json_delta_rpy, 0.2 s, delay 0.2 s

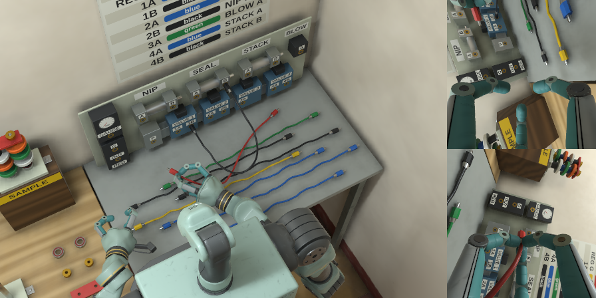R 494 -124 163, 86 50 -2, 14 -21 97, 5, tips 0 -11 132, 8 5 133, -10 6 133. L 454 73 141, 82 -37 -43, -51 -13 -85, 41, tips 0 29 133, 24 -14 133, -25 -14 132. Base. Camera -333 149 1761, 45 -23 -86, -47 -88 -1

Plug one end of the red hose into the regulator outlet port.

{"right": {"position": {"x": 0.0, "y": 2.6, "z": 1.2}, "grip": 0.00}, "left": {"position": {"x": 0.0, "y": 2.3, "z": -0.3}}, "base": {"forward": 0.0, "left": 49.3, "turn_left": -0.1}}
